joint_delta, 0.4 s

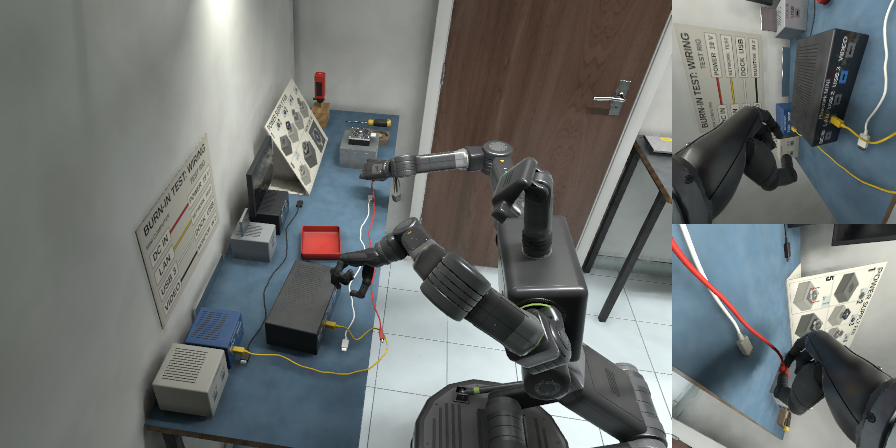R joints 120 88 -111 107 35 -65 15, 501 -605 59, 1 -73 -68, 100 2 -1, 1, tips 18 34 106, 18 57 108, 7 44 63, -10 41 56, -22 41 51. L joints 150 19 -118 117 73 -79 54, 515 102 178, 31 62 -72, -89 45 1, 15, tips 17 -26 106, 17 -68 108, 6 -44 74, -10 -40 66, -22 -39 59. Torso joints 151. Base. Camera 415 1005 1112, 11 -78 -62, -99 -15 2

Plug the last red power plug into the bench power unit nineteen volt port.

R601430456454566490449499t501509495i502490494m500500500r500501499l500500500 L441394510431559355640499t500500500i500500500m500500500r500500500l500500500 B500500500
